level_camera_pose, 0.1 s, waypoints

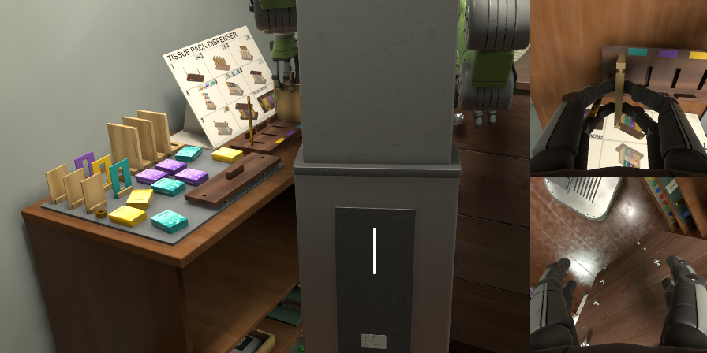R 452 524 1476, 0 100 0, -32 0 95, 126, tips 18 -74 147, 18 74 147, -18 74 147, -18 -74 147. L 34 541 1858, 2 100 4, -48 4 -88, 5, tips 18 12 146, 18 -9 146, -18 -10 146, -18 11 146. Base. Camera 672, -3 41 91, 100 7 0
R613631619500600500468500595126t500500500i500500500m500500500r500500500 L508635715502600504452504412005t500500500i500500500m500500500r500500500 B500500500

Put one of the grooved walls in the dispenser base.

L509636715502600505452505413008t500501500i500498500m500498500r500502500
